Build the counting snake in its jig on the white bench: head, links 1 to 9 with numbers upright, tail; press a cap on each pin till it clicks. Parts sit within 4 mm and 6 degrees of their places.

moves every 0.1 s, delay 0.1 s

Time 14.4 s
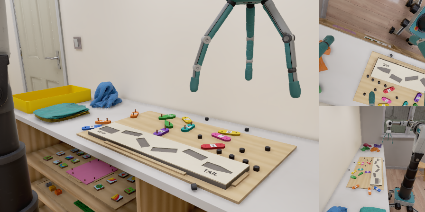C515 R540522378500600500439500579175t500404700i583548700m417548700e500453299

R498498500
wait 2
R499499501
hold
Re499501499
hold
R498498501
Re498502498
hold
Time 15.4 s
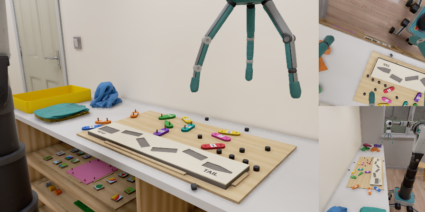C515 R540523378500600500439500579175t500404700i583548700m417548700e500454299

Re498505498
hold
Re499505499
Re499506499
Re499507499
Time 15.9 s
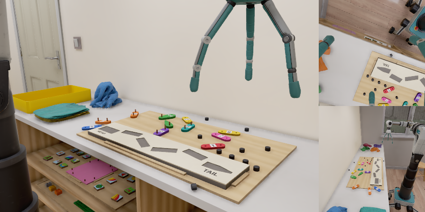C515 R540522378500600500439500579175t500404700i583548700m417548700e500456299

Re499507499
Re499507499
Re499508499
Re499508499
Re499509499
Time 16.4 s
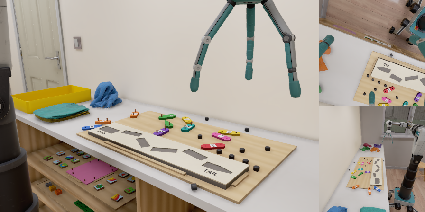C515 R540522378500600500439500579175t500404700i583548700m417548700e500460300

Re499509499
Re499510499
Re500511500
Re500512500
Re500512500
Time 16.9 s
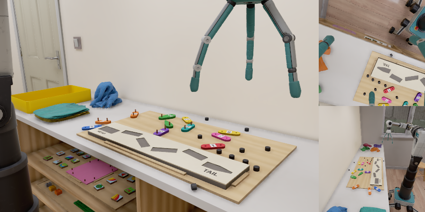C515 R540522378500600500439500579175t500404700i583548700m417548700e501465300

Re500512500
Re500512500
Re500513500
Re501513501
Re501514501
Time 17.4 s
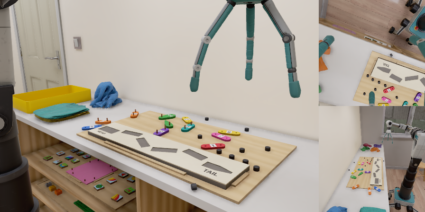C515 R540522378500600500439500579175t500404700i583548700m417548700e502471301

Re501514501
Re501514501
Re502514501
Re502514502
Re502514502
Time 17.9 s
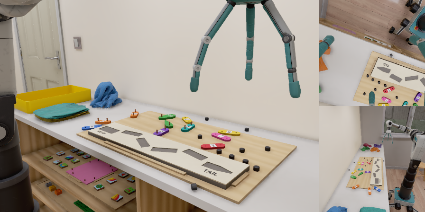C515 R540522378500600500439500579175t500404700i583548700m417548700e503478303

Re502514502
Re502513502
Re502514501
Re502513502
Re502512501
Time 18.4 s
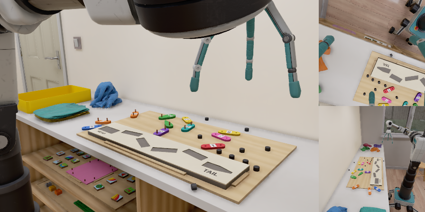C515 R540522378500600500439500579175t500404700i583548700m417548700e505484305

Re502508501
Re500504499
Re499502497
Re498500496
Re498499496
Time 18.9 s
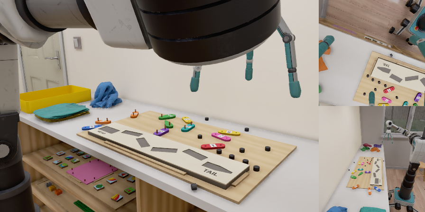C515 R540522378500600500439500579175t500404700i583548700m417548700e507488306

Re498499496
Re498499496
Re498501497
Re499503497
Re499503498
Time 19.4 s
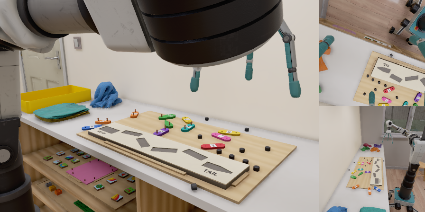C515 R540522378500600500439500579175t500404700i583548700m417548700e507489306

Re499504499
hold
Re498502498
hold
Re498500497
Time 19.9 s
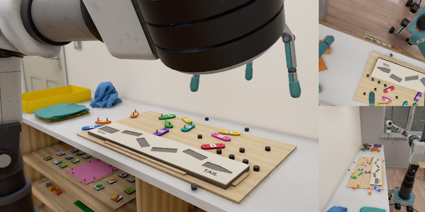C515 R540522378500600500439500579175t500404700i583548700m417548700e508490307

R498499500
Re498500497
hold
hold
Re498500498
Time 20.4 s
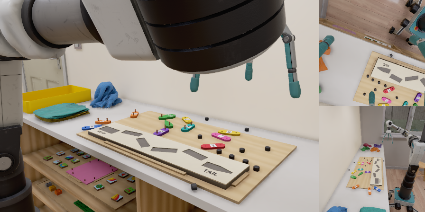C515 R540522378500600500439500579175t500404700i583548700m417548700e508490306

hold
hold
hold
hold
B500500503
B500500512
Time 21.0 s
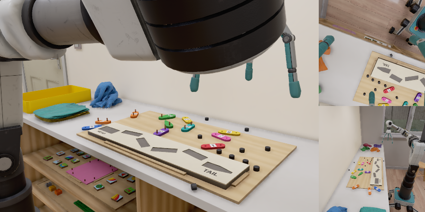C515 R540523378500600500439500579175t500404700i583548700m417548700e508490306

B501500525
B502500537
B502500548
B502500558
B502499567
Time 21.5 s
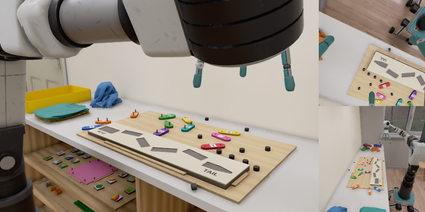C515 R543523393500600500432500573175t500404700i583548700m417548700e518490318

B503499574
B503499579
B503500581
B503500581
B503500580
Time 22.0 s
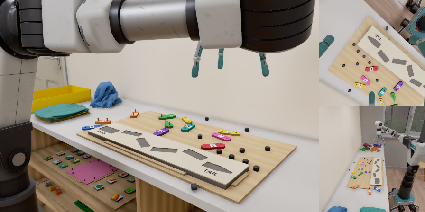C515 R543523431500600500415500552175t500404700i583548700m417548700e538490353

B503500577
B503500571
B502500563
B502499554
B501499544
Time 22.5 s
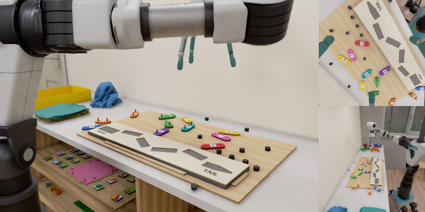C515 R533523469500600500404500528175t500404700i583548700m417548700e548490392

B501500532
B501500519
hold
hold
hold
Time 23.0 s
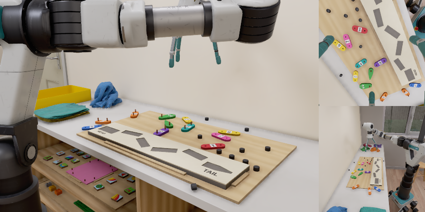C515 R526523483500600500402500518175t500404700i583548700m417548700e550490407

hold
hold
hold
R498500501
R498503509500502499500
R498510521500505499500
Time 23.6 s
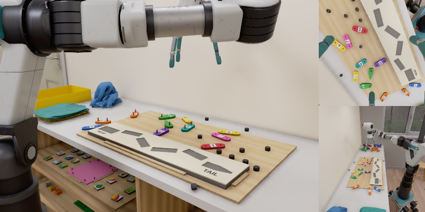C515 R526523483500600500402500518175t500404700i583548700m417548700e550490407

R496519536500509498500e498511529
R493530549501512498500e497519539
R489540556501514498500e494527547
R486547558501515500500e491533548
R484551554501516501500e489537543
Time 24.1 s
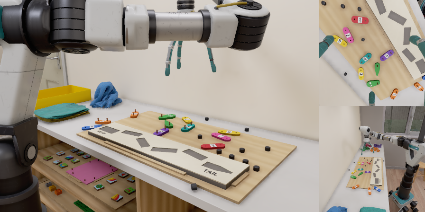C515 R525533499502600500405502532175t500404700i583548700m417548700e549495420

R483549545501514501500e488537536
R485542533501512501500e489532526
R489528520500508501500
R493515510
hold
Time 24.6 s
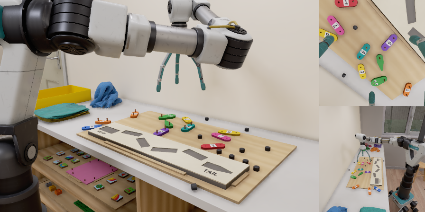C515 R520550514500600499412500547175t500404700i583548700m417548700e545508435

hold
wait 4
R498498498
R498497498
hold
hold
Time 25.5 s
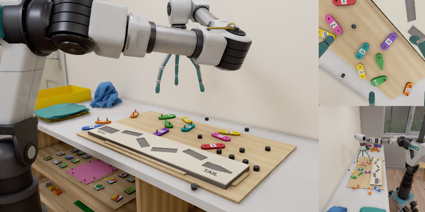C515 R520551515500600500412500548175t500404700i583548700m417548700e545509436

R498498499
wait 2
R497496504500502500500t500505500i495497500m505497500
R496495511500504500500t500511500i491495500m509495500e497497511
R493502524500508500500t500512500i490494500m510494500e494494520
R490512537501511499500t500511500i490495500m509495500e491493527
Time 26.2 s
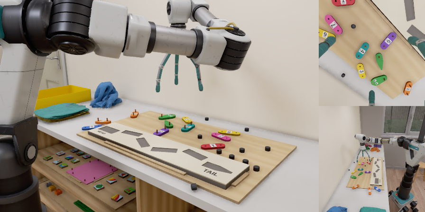C515 R519550516500600500413500549167t500410700i578545700m422545700e544509437

R488525547501514499500t500511500i490495500m510495500e486500534
R486536554501516499500t500511500i491495500m509495500
R485543556501517500500t500511500i491494500m509494500
R485546558501518500500t500511500i491494500m509494500
R485547557501518499500t500511500i490494500m510494500
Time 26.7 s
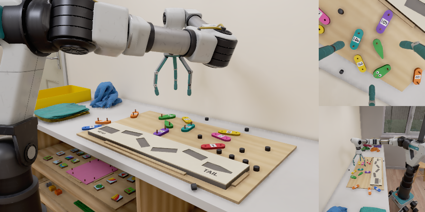C515 R516560534500600499424500564131t500429700i562536700m437536700e539510451

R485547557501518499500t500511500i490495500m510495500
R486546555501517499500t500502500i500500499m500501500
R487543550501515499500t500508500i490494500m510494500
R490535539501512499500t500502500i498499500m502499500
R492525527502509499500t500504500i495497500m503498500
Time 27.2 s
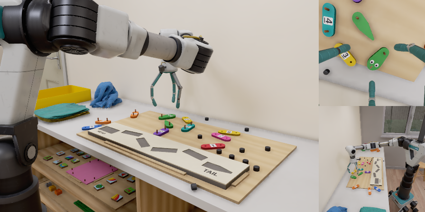C515 R511579557500600499441501581107t500441700i552530699m448531700e525516470

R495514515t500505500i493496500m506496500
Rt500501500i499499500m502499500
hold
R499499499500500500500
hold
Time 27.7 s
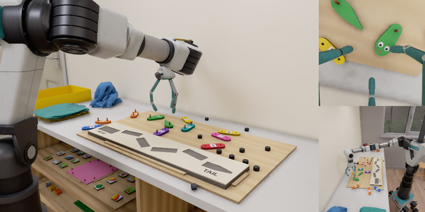C515 R509586565501600500448500585094t500446700i546526700m454526700e519518475

hold
hold
R491497498500499500500
R482496496
R466496493500497500500
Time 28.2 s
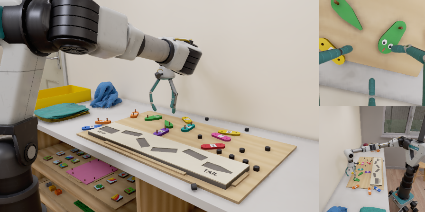C515 R508586565500600500447500585095t500446700i547527700m453527700e519518475

R455497491500497500500
R455499491500496500500
R463500493
R477500495
hold
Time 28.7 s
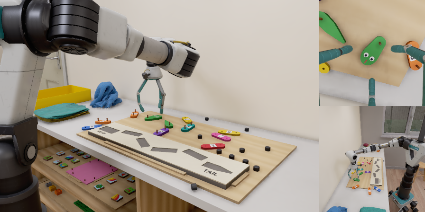C515 R494586562501600500444500583095t500446700i547527700m453527700e518520476

hold
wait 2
R499501499t500502500i498499500m502499500
R499504499t500508500i493496500m507496500
R499507499500500501500t500512500i490494500m510494500
R499510499t500504499i495497499m505497499
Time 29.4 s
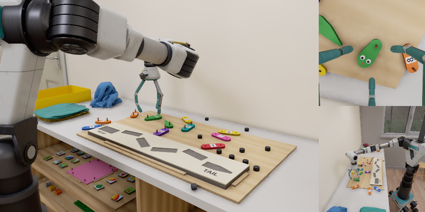C515 R492587562500600500444500583090t500448700i545526700m456526700e517521476

R499511499t500514498i482490497m518490497
R499511500t500501500i499499500m501499500
R499511500t500511499i488493499m512493499
R499511499t500496501i507504501m493504501
R499511499i505503501
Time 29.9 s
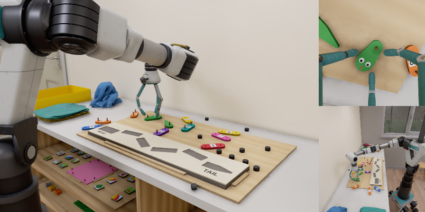C515 R492591562499600500444500583062t500461699i532518699m468518699e517523476

R499510499
R499507499
hold
hold
R499499499
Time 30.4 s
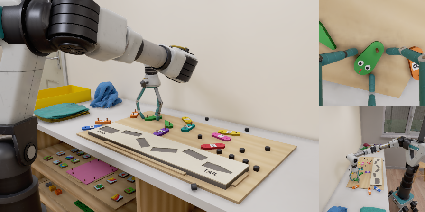C515 R492595562499600500444500583071t500458700i536521700m464521699e516524476

R499498499
hold
Rt500499500m499500501
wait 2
Rt500506500i495497500m505497500
Rt500512500i490494500m510495500
Rt500512500i489494500m511494500
R499498499t500503499i495497499m506497499
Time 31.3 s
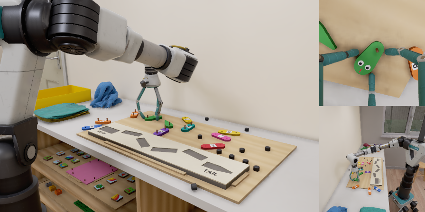C515 R492595562499600500444500583062t500464700i532518700m467519700e516524475

Rt500503499i495497498m505497498
Rt500505499i494496498m507496498
R498494499500499500500t500507499m505496499
R498487498i497497500
R494478494500494500500t500505500
